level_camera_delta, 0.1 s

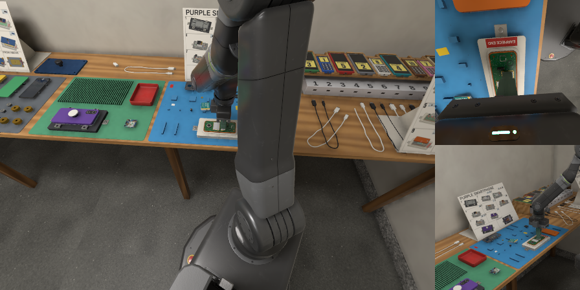R 23 559 496, 0 100 0, -5 0 -100, 0. Base. Camera 597, 0 81 58, 100 0 0

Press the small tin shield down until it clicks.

R500505499
